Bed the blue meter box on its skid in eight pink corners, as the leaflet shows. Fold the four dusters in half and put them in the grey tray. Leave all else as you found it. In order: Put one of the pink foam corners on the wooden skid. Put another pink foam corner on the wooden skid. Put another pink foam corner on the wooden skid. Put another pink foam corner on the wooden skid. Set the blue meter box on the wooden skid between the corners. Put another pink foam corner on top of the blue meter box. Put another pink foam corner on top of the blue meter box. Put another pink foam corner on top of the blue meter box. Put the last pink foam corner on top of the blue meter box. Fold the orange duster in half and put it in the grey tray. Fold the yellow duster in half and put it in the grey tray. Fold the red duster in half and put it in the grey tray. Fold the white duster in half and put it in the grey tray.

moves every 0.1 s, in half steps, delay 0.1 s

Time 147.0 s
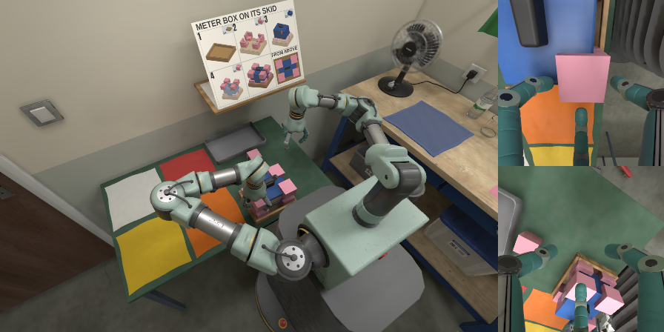C554 R548695432500600500550500413070t500457646i538521646m463521647e616655437 L506712363500600500586500449075t500553646i544475646m471483646e445646329

Lt500494500i497502500
Lt500495500
hold
hold
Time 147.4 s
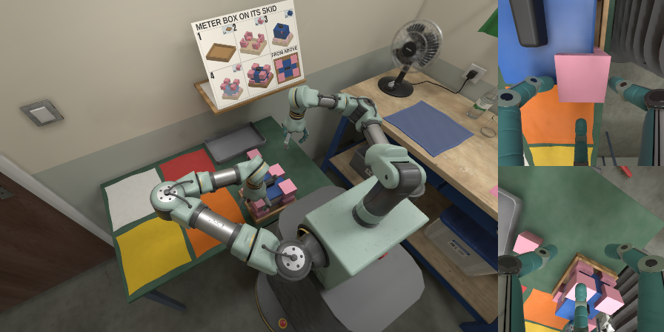C554 R548695432500600500550500413070t500457646i538521646m463521647e616655437 L506712363500600500586500449078t500547646i541476646m460477647e445646329

hold
L501486498
L502474496
L501458498
L501448498500498500500
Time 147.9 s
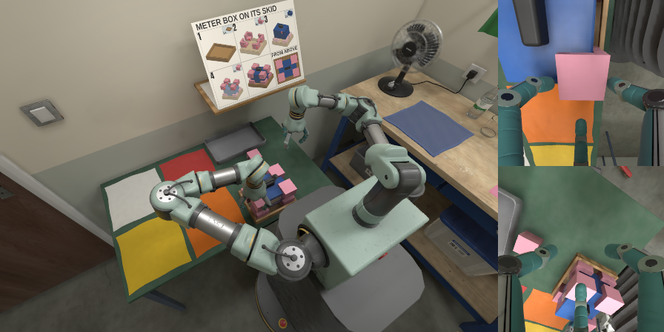C554 R548695432500600500550500413070t500457646i538521646m463521647e616655437 L506709363500600500586500449078t500547647i541476646m460477647e445644328

L499446506500492500500
L498452517500484500500m499499500
L495470529500476500500
L492486539502468501500
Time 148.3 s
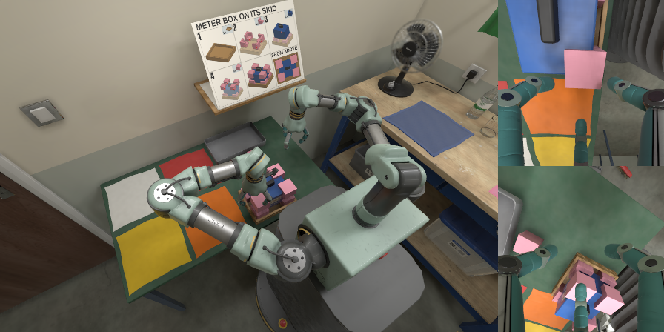C554 R548695432500600500550500413070t500457646i538521646m463521647e616655437 L506701365500600501589500455078t500547647i541476646m460477647e446639328

L491498545502464501500
L491504547502462501500t500501500i501500500m499500500
L492504547500462500500
L492502547502462501500
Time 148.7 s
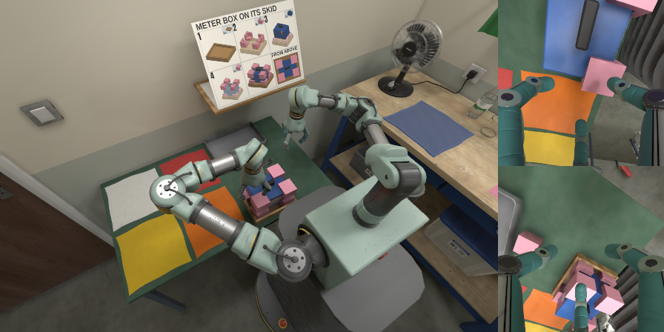C554 R548695432500600500550500413070t500457646i538521646m463521647e616655437 L504700373500600501597500476079t500547647i541477646m459476647e448640332

L491502547502462501500
L491502547502462501500t500501500i500499500
L491504547502462501500
L491502547503462499500
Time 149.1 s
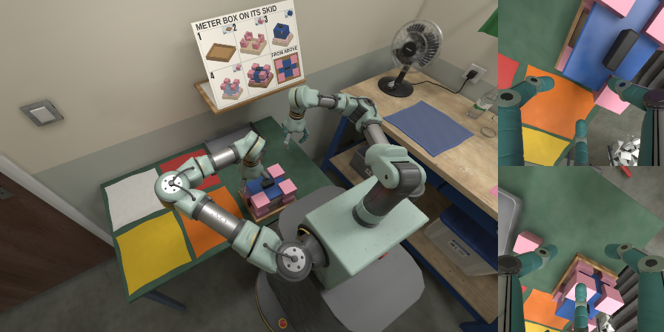C554 R548695432500600500550500413070t500457646i538521646m463521647e616655437 L502701382499600501600501500080t500548646i541476646m459476647e450641336

L491502547503462499500
L492502547503462499500i501500500m499499500
L492504547502462501500
L492502547502462501500
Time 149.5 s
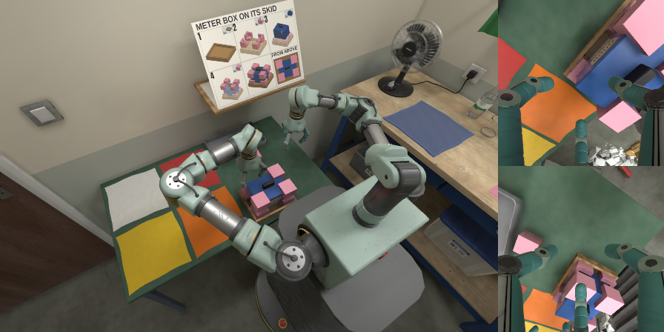C554 R548695432500600500550500413070t500457646i538521646m463521647e616655437 L500702391500600502597500524080t500548646i542476646m458476647e452643340

L491502547502462501500
L491502547502462501500t500501500i501499500
L491502547502462501500
L491502547502462501500
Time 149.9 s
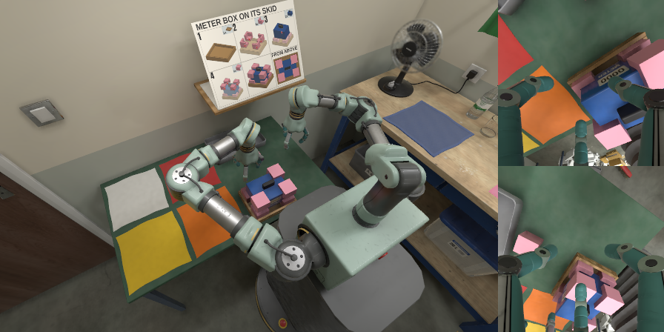C554 R548695432500600500550500413070t500457646i538521646m463521647e616655437 L498703400499600502589500546081t500549646i542476646m458476647e455644345

L491502547503462499500
L492504547503462499500t500501500m499499500
L496508549503464499500
L506516552502466501500
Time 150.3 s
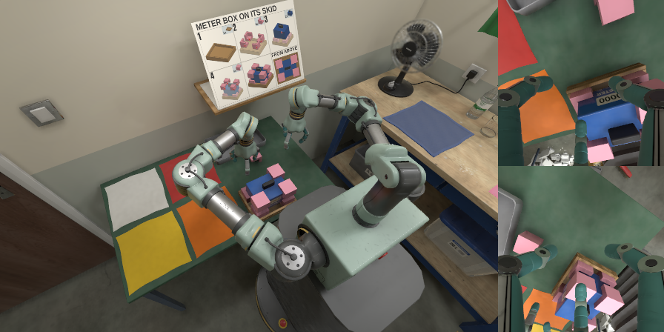C554 R548695432500600500550500413070t500457646i538521646m463521647e616655437 L496704409498600503575499566082t500549646i543475646m458475647e459646350

L522532555502472501500
L537546560502476501500
L546554560504480502500
L549554559504482502500e560552556
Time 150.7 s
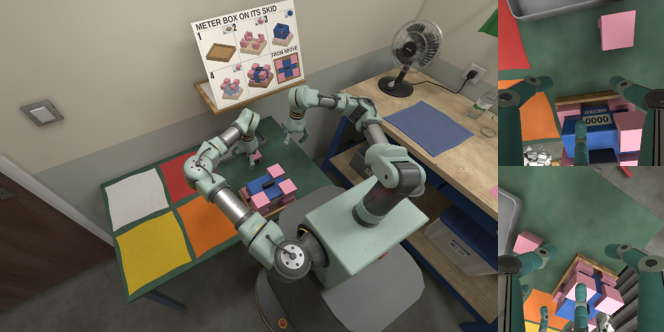C554 R548695432500600500550500413070t500457646i538521646m463521647e616655437 L500711420498600503562499578083t500550646i543475646m457475647e467651359

L545550553504486500500
L539544548503488499500
L529538541503490499500
L522530533502494501500
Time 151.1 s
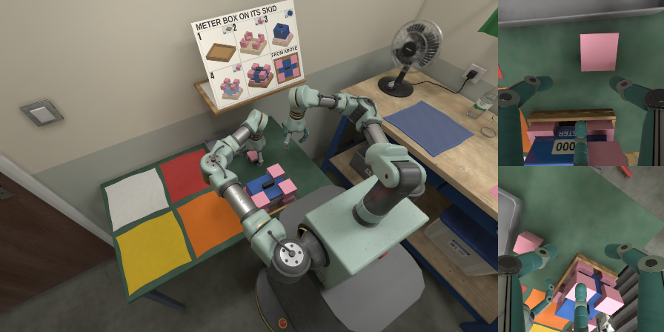C554 R549695432500600500550500413070t500457646i538521646m463521647e616655437 L508720430497600504555498584083t500550646i543475646m457475647e476658367

L514522527
L507516517
L503508508
hold
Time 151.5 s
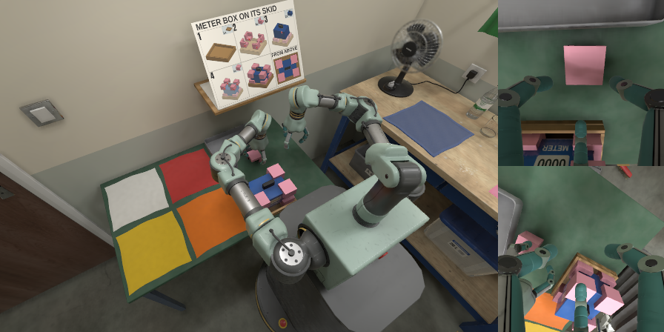C554 R549695432500600500550500413070t500457646i538521646m463521647e616655437 L511725435497600504553498585083t500550646i543475646m457475647e481661369

hold
hold
L500502500499500497500
L502510501497500496500
L503520504495500496500
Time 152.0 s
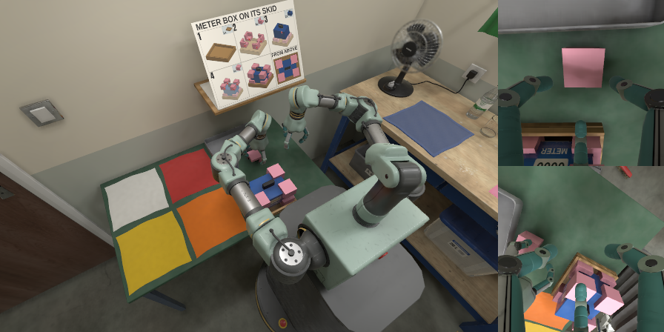C554 R549695432500600500550500413070t500457646i538521646m463521647e616655437 L511725435497600504553498585083t500550646i543475646m457475647e481662370

L501526503
L499530502496500498500
L498530499496500498500
L501524498
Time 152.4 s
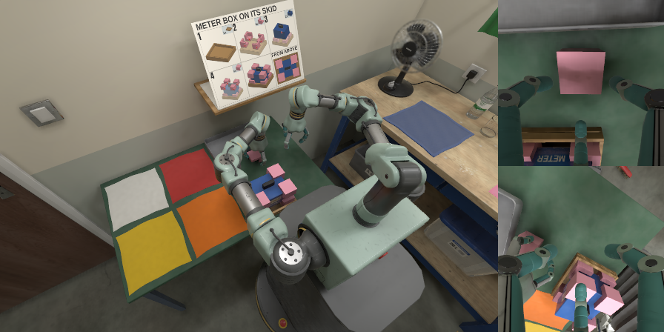C554 R549695432500600500550500413070t500457646i538521646m463521647e616655437 L511730436499600501553499585083t500550646i543475646m457475647e484665371

L501516498
hold
L499500497500500500500
hold
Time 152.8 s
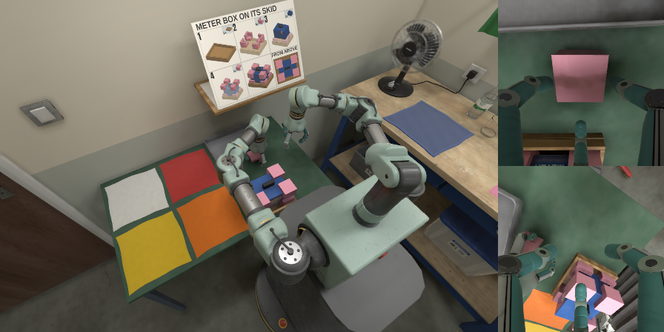C554 R549695432500600500550500413070t500457646i538521646m463521647e616655437 L511734437500600500553500585083t500550646i543475646m457475647e484666371

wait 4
L498496495
hold
hold
hold
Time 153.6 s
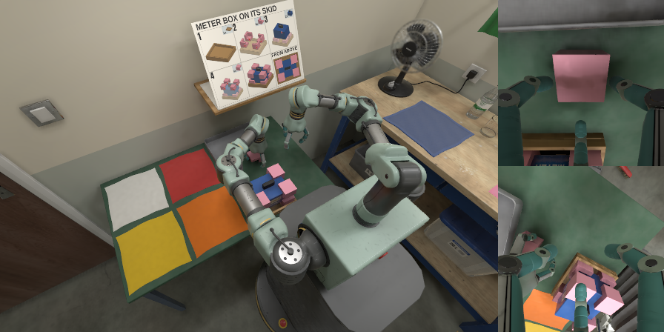C554 R549695432500600500550500413070t500457646i538521646m463521647e616655437 L511733436500600500553500585083t500550646i543475646m457475647e484666371

Lt500496500i496502500m503502500
Lt500495500i496503500m504503500
Lt500495500i496503500m504503500
Lt500495500i496503500m504503500
Lt500495500i496502500m504502500
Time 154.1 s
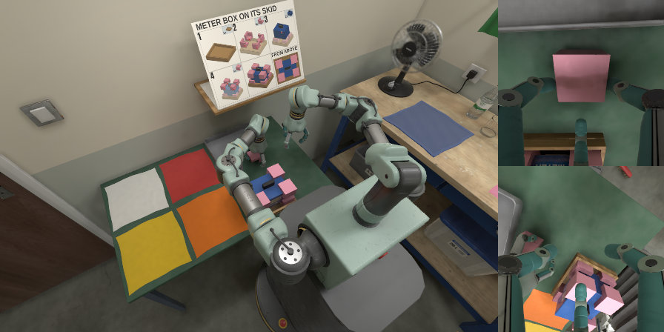C554 R549695432500600500550500413070t500457646i538521646m463521647e616655437 L511733436500600500553500585073t500544647i538478646m461478647e484666371

Lt500495500i496502500m504502500
Lt500501500i500500501m504502500
Lt500501500i501500500m504502500
Lm504503500
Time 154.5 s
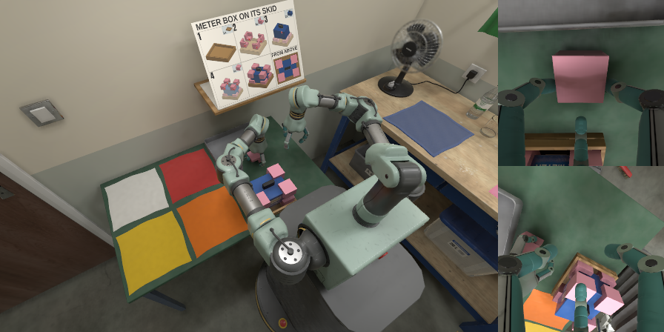C554 R549695432500600500550500413070t500457646i538521646m463521647e616655437 L511733436500600500553500585068t500543647i537478647m466480647e484666371

Lm505503500
Lm505503500
Lm505502500
Lm505502500
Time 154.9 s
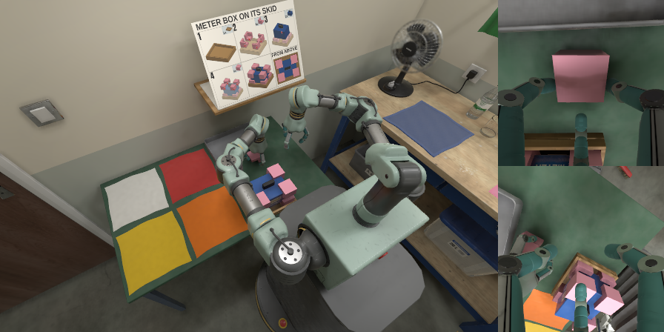C554 R549695432500600500550500413070t500457646i538521646m463521647e616655437 L511733436500600500553500585064t500543647i538478646m471483647e484666371

Lm505503500
Lm504503500
Lm504503500
Lm505503500
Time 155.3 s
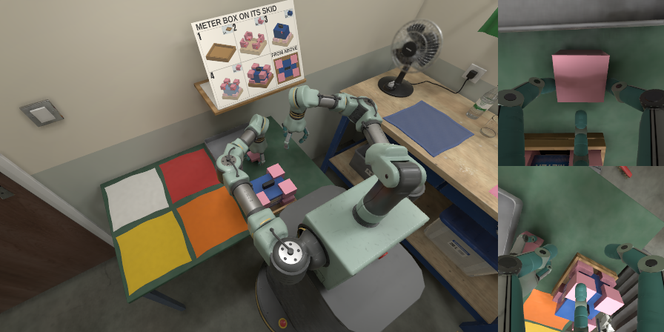C554 R549695432500600500550500413070t500457646i538521646m463521647e616655437 L511733436500600500553500585060t500543647i538478646m476486647e484666371

hold
Lm505503500
Lm505503500
Lm505503500
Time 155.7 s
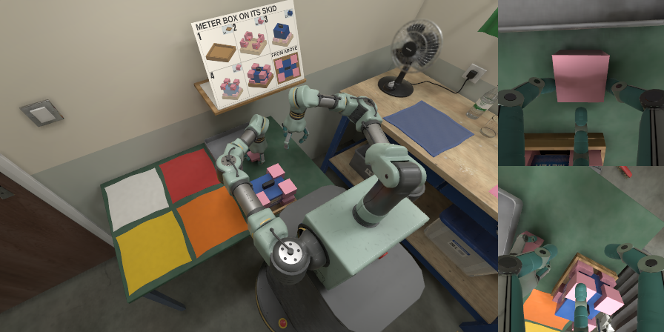C554 R549695432500600500550500413070t500457646i538521646m463521647e616655437 L511733436500600500553500585056t500543647i538478646m481490647e484666371

Lm505503500
Lm505503500
Lm505503500
Lm505503500
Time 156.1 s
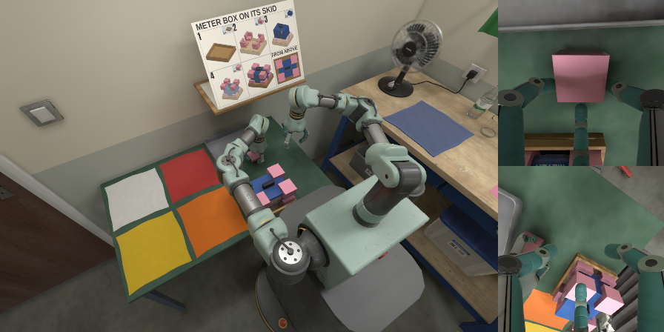C554 R549695432500600500550500413070t500457646i538521646m463521647e616655437 L511733436500600500553500585052t500543647i538478646m487493647e484666371

Lm505503500
Lm505503499
Lm505503499
Lm505503500
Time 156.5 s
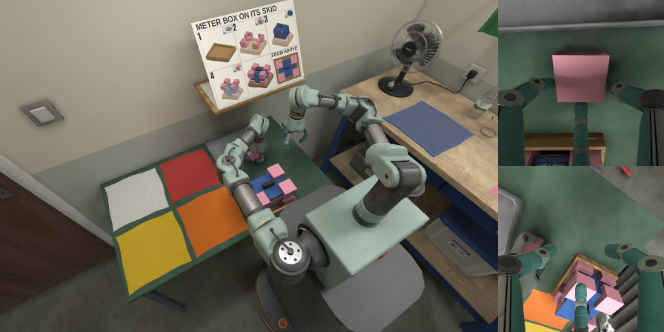C554 R549695432500600500550500413070t500457646i538521646m463521647e616655437 L511733436500600500553500585047t500543647i538478646m493496646e484666371

Lt500496500i496503500m504502498
Lt500495499i494504499m504502497
Lt500494499i493504499m504502497
hold
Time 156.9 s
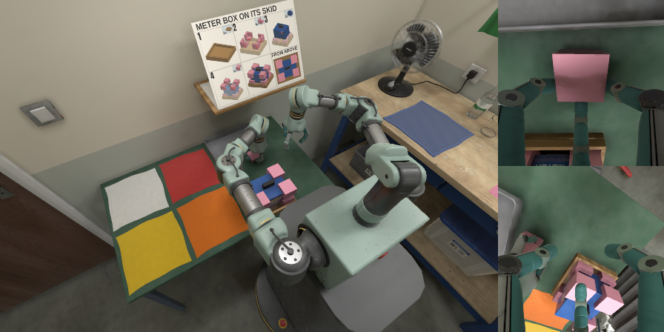C554 R549695432500600500550500413070t500457646i538521646m463521647e616655437 L511733436500600500553500585043t500541646i536479646m495497646e484666371

hold
L497488492
L495476488502500501500
L491462482
L489456477504496500500
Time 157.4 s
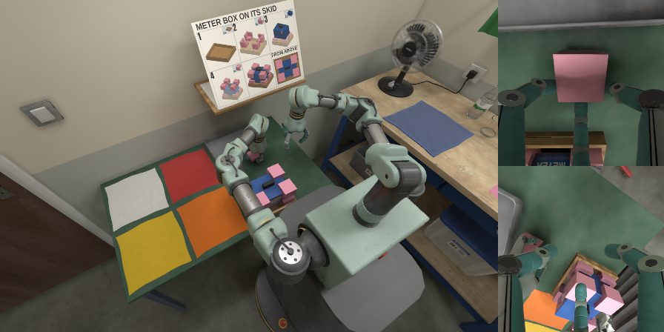C554 R549695432500600500550500413070t500457646i538521646m463521647e616655437 L510731435499600501553500585042t500540646i535479646m495497646e482664370

L485456475504488500500
L485462475502482501500
L487472476500474500500
L489480477500470500500
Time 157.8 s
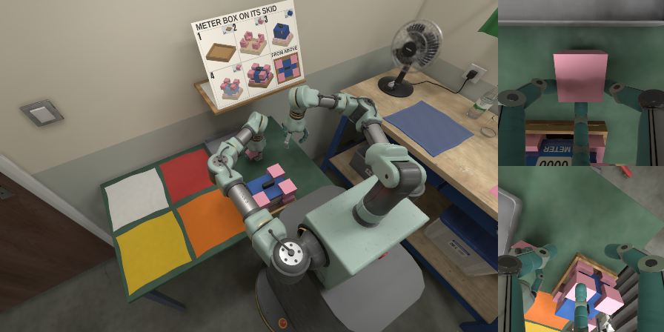C554 R549695432500600500550500413070t500457646i538521646m463521647e616655437 L508724432499600503547498588041t500540646i535480646m496498646e476660367

L489484477500466500500
L489486477498466499500i495502499
L488486479498466499500
L491486478498466499500
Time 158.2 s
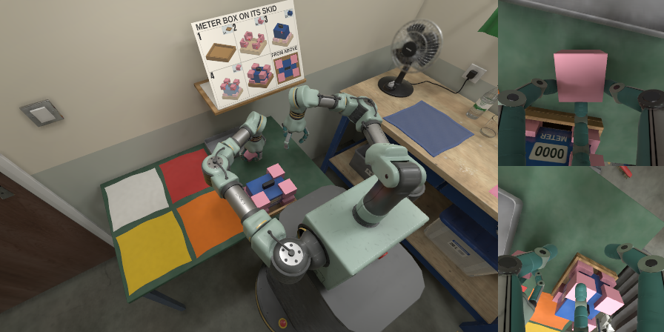C554 R549695432500600500550500413070t500457646i538521646m463521647e616655437 L506722428499600502527498596040t500539646i534479646m496498645e473660364

L490484480500466500500i497502500
L489484477500466500500m501501499
L489486477500466500500t500495499i497504499m502502499
L491486478500466500500m501501500e487508489
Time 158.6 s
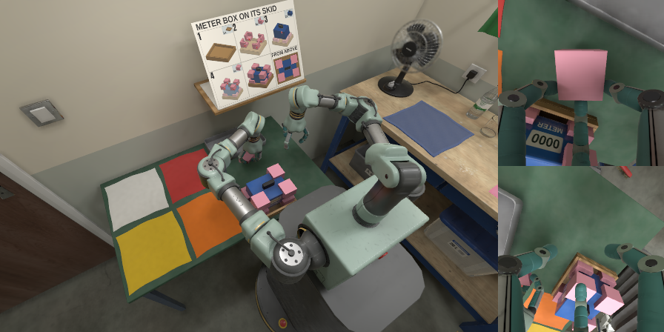C554 R549695432500600500550500413070t500457646i538521646m463521647e616655437 L504719424498600502506499600038t500539646i533479646m498499644e470659362

L490486480500466500500e489510490
L491486478499466497500
L488484479499466497500
L489486477500466500500m502501499
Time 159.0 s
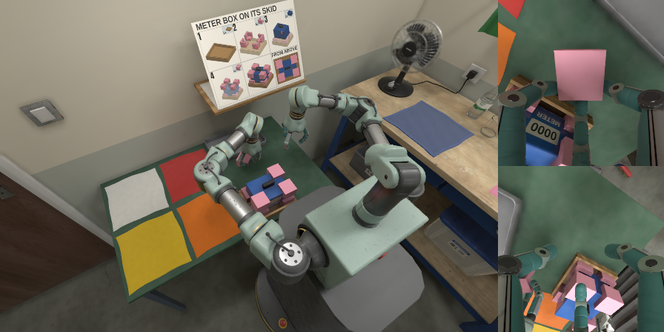C554 R549694432500600500550500413070t500457646i538521646m463521647e616655437 L502717421499600501485499599037t500538646i533479646m498499645e467661359

L491486478500468500500
L490484480500468500500
L490484480498466499500
L490486480498466499500
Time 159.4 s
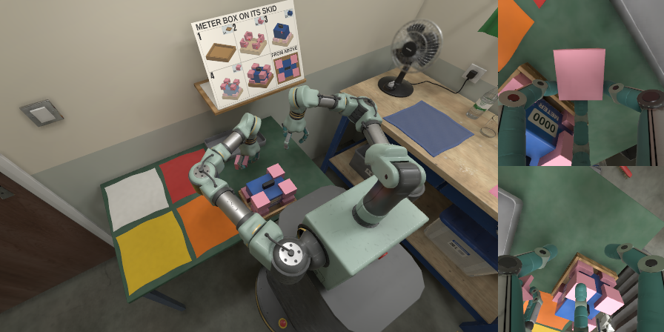C554 R548695432500600500550500413070t500457646i538521646m463521647e616655437 L500715417499600501464499593036t500538646i533480646m498499645e464660357

L490486480500466500500
L489486477500466500500
L491486478500466500500
L489486477498466499500
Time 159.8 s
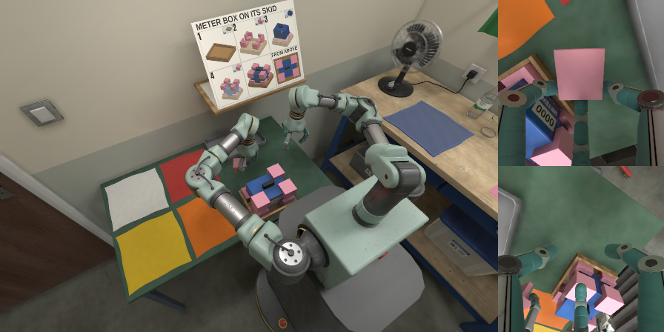C554 R548695432500600500550500413070t500457646i538521646m463521647e616655437 L498713414499600500445499584036t500538646i533480646m498499645e461660354

L490486480500466500500i497504500m501500500
L490484480500466500500
L490486480500466500500
L491486478499468497500
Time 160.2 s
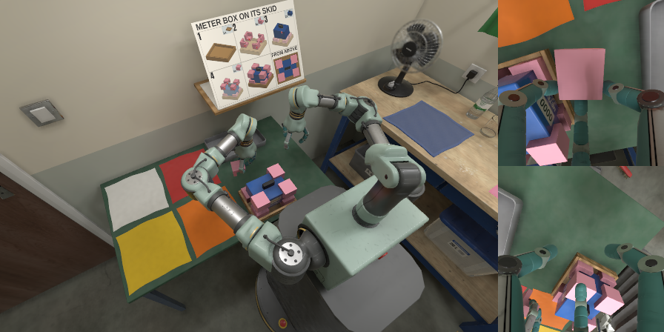C554 R548695432500600500550500413070t500457646i538521646m463521647e616655437 L496711411499600500428499570036t500538646i533480646m498499645e459660351

L493486472499470497500
L500488464500474500500
L508492448500480500500
L521496435
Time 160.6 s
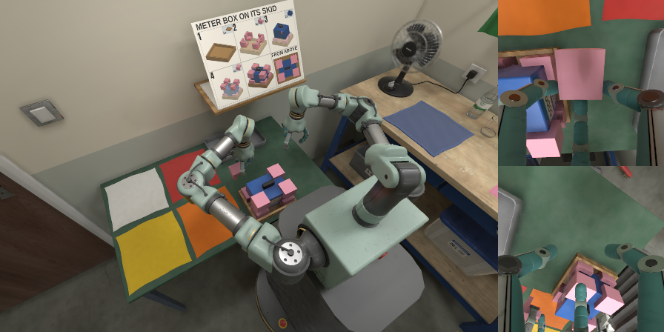C554 R548695432500600500550500413070t500457646i538521646m463521647e616655437 L495709406500600500417500556036t500538646i533480646m498499645e456661347

L529500432500496500500
L535502437e493522488
L538502454
L539502470
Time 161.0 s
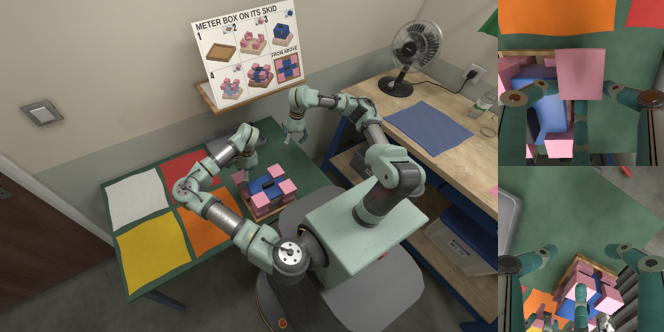C554 R548695432500600500550500413070t500457646i538521646m463521647e616656437 L500709394500600500415500553036t500538646i533480646m498499645e454665344

L535502484
L528502489
hold
L507498495
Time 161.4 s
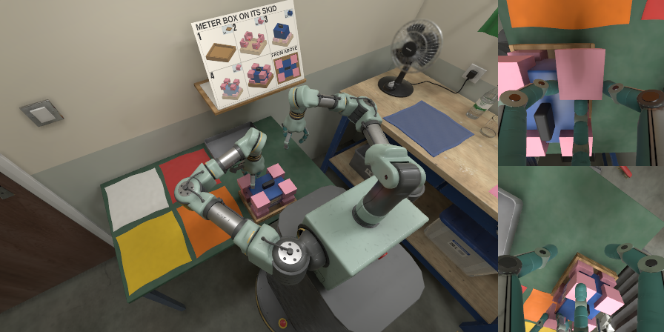C554 R548695432500600500550500413070t500457646i538521646m463521647e616655437 L506710391500600500415500553036t500538646i533480646m498499645e455666346

hold
hold
hold
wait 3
L502498501
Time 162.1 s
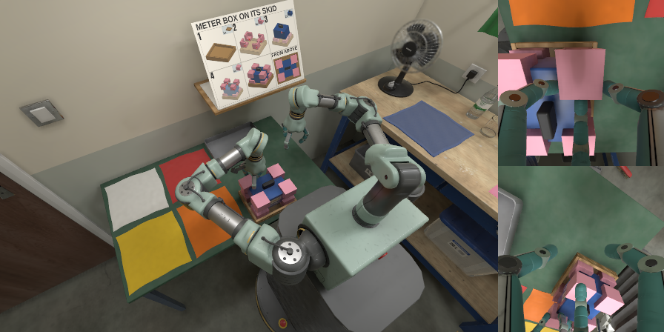C554 R548695432500600500550500413070t500457646i538521646m463521647e616655437 L507710391500600500415500553036t500538646i533481646m498499645e455666346

hold
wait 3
L502498496
L504500497497500501500
L505500498
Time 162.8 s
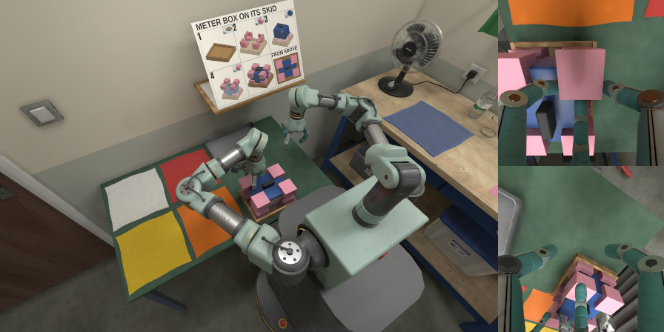C554 R548695432500600500550500413070t500457646i538521646m463521647e616655437 L507710391500600499415500553036t500538646i533481646m498499645e456666346

L507500499496500503500
L508500497
L508500497498500504500
L506500496
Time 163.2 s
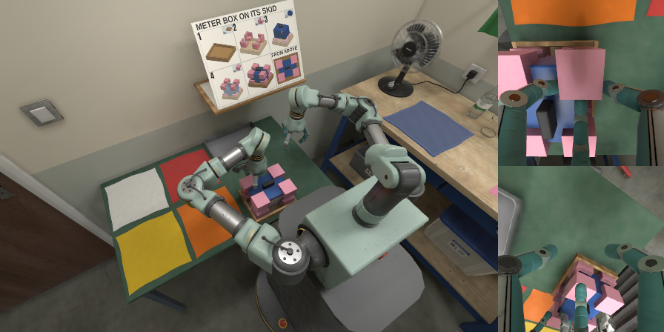C554 R548695432500600500550500413070t500457646i538521646m463521647e616655437 L508711391498600498415500553036t500538646i533481646m498499645e457665348

L505500498496500503500
L507500499
L507500499496502503500
L508502497
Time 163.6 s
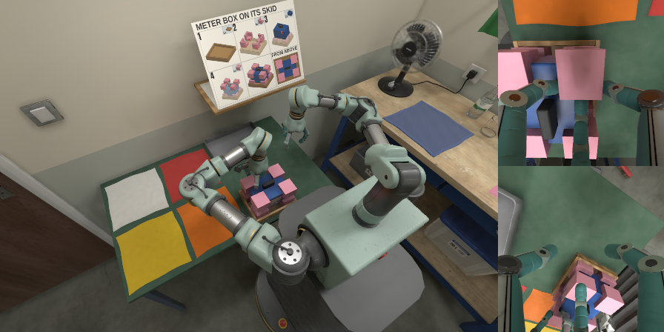C554 R548695432500600500550500413070t500457646i538521646m463521647e616655437 L509711391497600496415500553036t500538646i533481646m498499645e458665350

L506502496
L506502496
Lt500496500i496503499m502502499
L504500497
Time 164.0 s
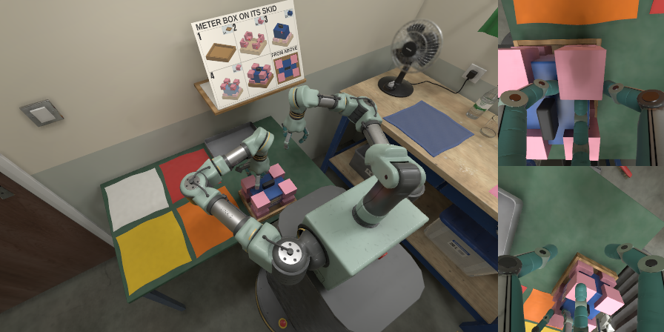C554 R548695432500600500550500413070t500457646i538521646m463521647e616655437 L510712391496600495416499554035t500538646i532481646m498499645e459665350

hold
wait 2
L502498496t500498500i498501500m501500500
Lt500501500i501500500m500499500
Lt500502500i502499500m499499500
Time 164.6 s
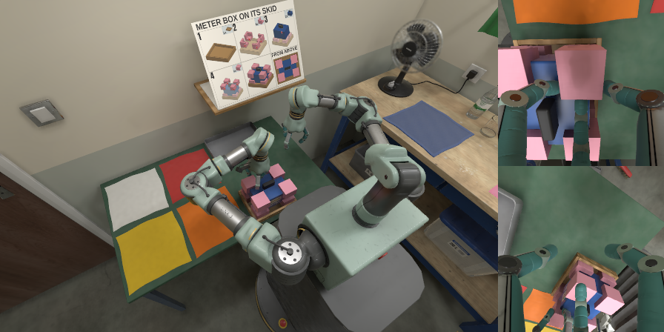C554 R548695432500600500550500413070t500457646i538521646m463521647e616655437 L510712391496600495416499554035t500538647i532481646m498499645e459665350

Lt500503500i503498500m497499500
Lt500503500i504498500m496498500
Lt500507500i507496500m489494501
Lt500513500i512493500m476486501
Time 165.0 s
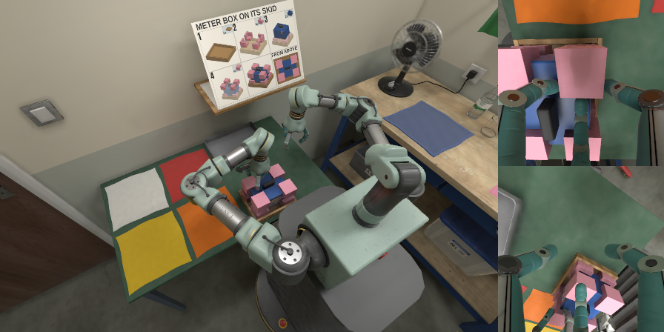C554 R549695432500600500550500413070t500457646i538521646m463521647e616655437 L510712391496600495416500554042t500542647i535479646m496498645e459665350

Lt500509500i508495500m470482501
Lt500503500i503498500m472484501
Lt500497500i498502500m480488500
Lt500495500i496503500m485491500
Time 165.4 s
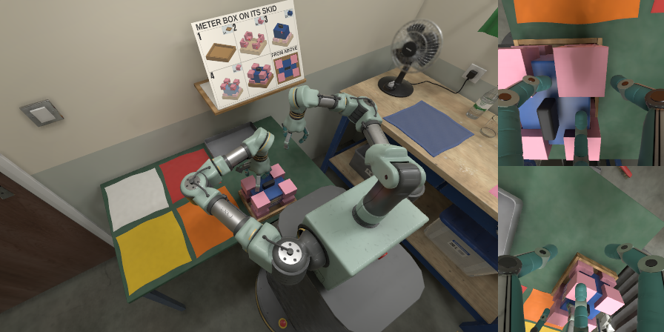C554 R548695432500600500550500413070t500457646i538521646m463521647e616655437 L510712391496600495416500554076t500551647i544474646m468482646e459665350

Lt500496500m488493500
hold
Lm494496500
Lm497498500
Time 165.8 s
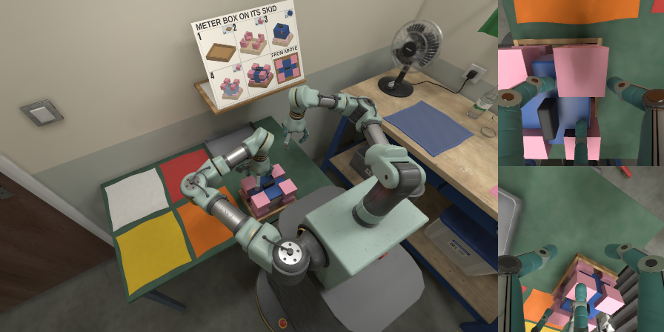C554 R548695432500600500550500413070t500457646i538521646m463521647e616655437 L510712391497600495416500554080t500547647i540477646m456475646e459665350

hold
L501494498m500500501
L501484498m501500501
L501468498m503501501
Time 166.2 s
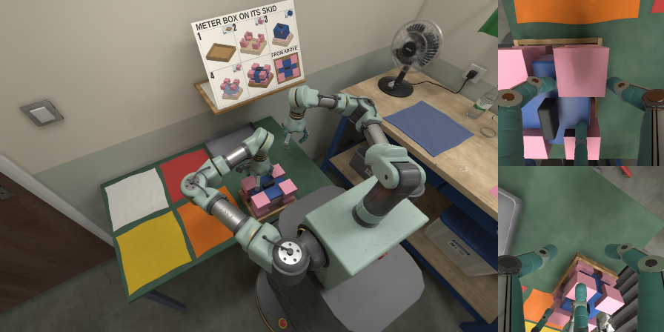C554 R548695432500600500550500413070t500457646i538521646m463521647e616656437 L510711391497600495416500554080t500547647i540477646m455474646e459665350

L501450498m505502500
L497438496t500499500m504502500
L490432493500504500500t500498500i498501500m501501500
L471442481500510500500t500495499i493504499m504503499
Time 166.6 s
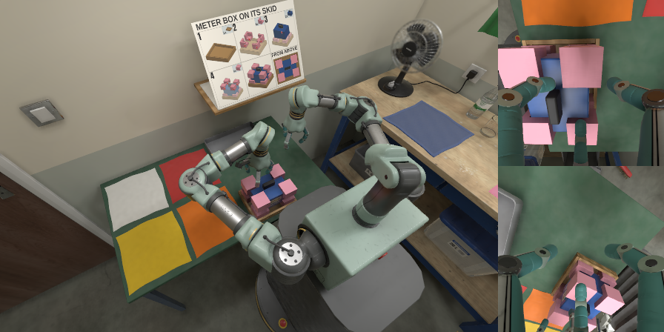C554 R548695432500600500550500413070t500457646i538521646m463521647e616655437 L509701391496600495416499554077t500546647i540477646m459476647e458658351

L444460468501518498500t500499500i499500500m501501500
L420478454501522498500t500496499i495503499m506504499
L407488448502526496500t500498500i499500500m502502500
L406492445504528497500t500495500i497502500m504502500
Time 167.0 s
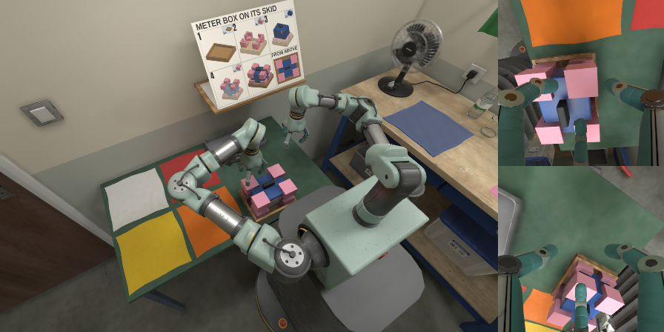C554 R548695432500600500550500413070t500457646i538521646m463521647e616655437 L497696384497600496423500564067t500542646i535480646m463479646e450652339

L408492446504528497500i498501501m504502501
L410492447501528498500i496502500m504502500
L415492452501528498500t500498500i498501500m502501500e466494410
L422494455501526498500t500496500i497502500m504502500e473498418
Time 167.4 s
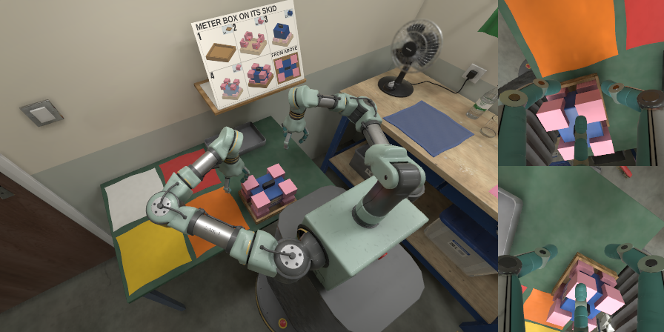C554 R548695432500600500550500413070t500457646i538521646m463521647e616655437 L480695375499600498436500577060t500538646i532481646m467481646e441650320

L431494459503522499500t500497500i497502500m504502500
L440494464502518501500i498501500m502501500
L452494470500514500500t500498500i498501500m502501500
L464494478500512500500t500496499i495503499m505503499
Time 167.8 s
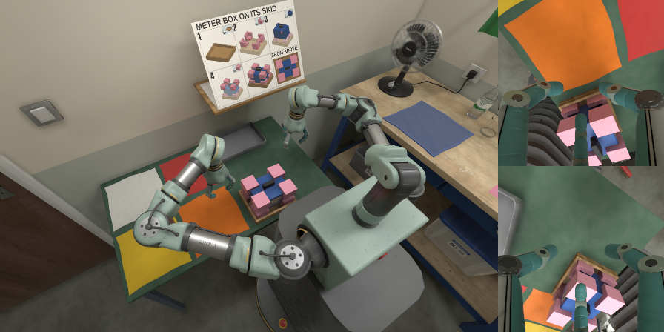C554 R548695432500600500550500413070t500457646i538521646m463521647e616656437 L469695368499600500446500584054t500535646i530483646m469482646e438650307

L474496485500508500500t500499500i499501500m501501500
L483496489500506500500t500496499i495503499m505503499
Lt500499500i499500500m501501500
Lt500497500i496502499m505503499
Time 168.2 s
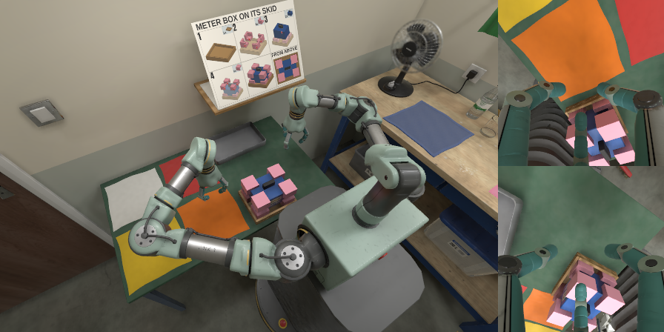C554 R548695432500600500550500413070t500457646i538521646m463521647e616656437 L465694366500600499450500587045t500531646i526485646m474485646e438649303

Lt500502501i503499501m498499501
hold
Li503498501
hold
hold
